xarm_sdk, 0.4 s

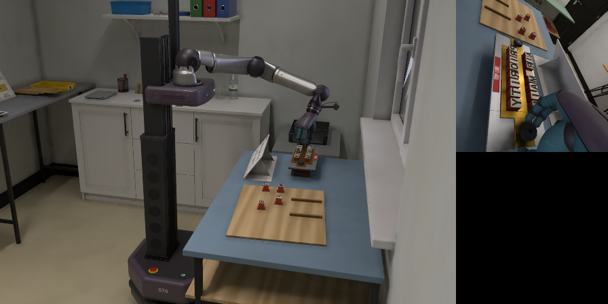R 610 10 78, 0 1 -100, -51 -86 -1, 36, tips 15 21 125, 24 73 125, 6 73 125, -10 41 59, -22 40 54. Base. Camera 738 -2013 750, -22 91 -34, 97 24 1
arm.set_servo_cartesian([609.9, 9.9, 78.0, -179.2, 0.3, -30.8])
arm.set_gripper_position(323)
arm.move_thumb(14.8, 21.2, 124.6)
arm.move_index(23.9, 72.6, 125.3)
arm.move_middle(5.9, 72.7, 125.3)
arm.move_ring(-9.9, 40.8, 59.0)
arm.move_little(-22.0, 40.4, 54.0)
base.move(0.0, 0.0, 0.0)

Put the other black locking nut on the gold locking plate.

arm.set_servo_cartesian([608.8, 7.4, 80.5, -179.9, -0.3, 22.3])
arm.set_gripper_position(305)
arm.move_thumb(14.8, 22.2, 124.6)
arm.move_index(23.4, 72.4, 125.4)
arm.move_middle(6.7, 71.6, 124.8)
arm.move_ring(-10.0, 40.2, 65.3)
arm.move_little(-21.6, 39.9, 58.4)
base.move(-0.1, -0.2, 0.0)
